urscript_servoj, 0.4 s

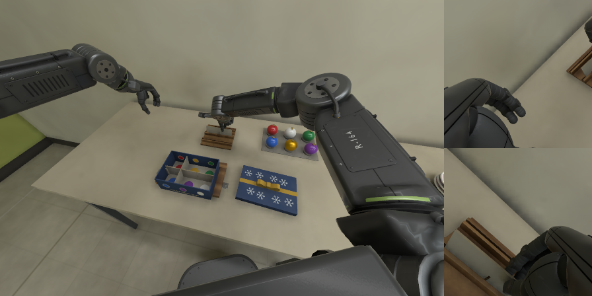R joints 99 17 -122 74 66 -60 93, 659 -116 59, 0 0 -100, 92 -40 0, 0, tips 13 32 105, 20 45 106, 6 44 106, -8 34 55, -18 33 50. L joints 111 38 -108 82 96 -52 17, 637 151 222, 0 -1 -100, -89 46 0, 38, tips 13 -14 104, 20 -64 105, 5 -64 105, -8 -34 56, -18 -33 50. Torso joints 620. Base. Camera 132 -14 527, 65 -12 -75, -18 -98 0
servoj([1.7326, 0.3041, -2.1305, 1.2929, 1.1573, -1.0503, 1.6316]) # right
rq_move(254) # right
set_thumb([0.013, 0.032, 0.105]) # right
set_index([0.020, 0.045, 0.106]) # right
set_middle([0.006, 0.044, 0.106]) # right
set_ring([-0.008, 0.034, 0.055]) # right
set_little([-0.018, 0.033, 0.050]) # right
servoj([1.9333, 0.6652, -1.8832, 1.4312, 1.6822, -0.8999, 0.3029]) # left
rq_move(135) # left
set_thumb([0.013, -0.014, 0.104]) # left
set_index([0.020, -0.064, 0.105]) # left
set_middle([0.005, -0.064, 0.105]) # left
set_ring([-0.008, -0.034, 0.056]) # left
set_little([-0.018, -0.033, 0.050]) # left
set_torso([0.620])
set_base([0.000, 0.000, 0.0000])

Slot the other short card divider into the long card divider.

servoj([1.8010, 0.3265, -2.0990, 1.3407, 1.2018, -1.1058, 1.5996]) # right
rq_move(255) # right
set_thumb([0.014, 0.041, 0.102]) # right
set_index([0.019, 0.042, 0.104]) # right
set_middle([0.005, 0.037, 0.103]) # right
set_ring([-0.008, 0.034, 0.052]) # right
set_little([-0.018, 0.033, 0.047]) # right
servoj([1.9344, 0.6663, -1.8833, 1.4335, 1.6815, -0.9000, 0.3042]) # left
rq_move(134) # left
set_little([-0.017, -0.033, 0.050]) # left
set_base([0.000, 0.000, -0.0001])
